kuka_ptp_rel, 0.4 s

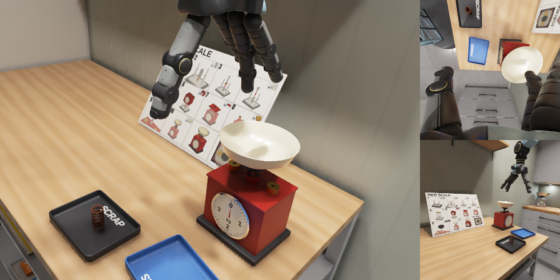R joints 42 18 2 102 -1 61 -15, 526 -398 333, -1 1 -100, 91 -42 -1, 152, tips 0 -93 176, 30 124 157, 0 90 179, -30 125 157. Torso joints 517. Camera 72 -541 514, 84 25 -49, 34 -94 9

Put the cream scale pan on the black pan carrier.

END
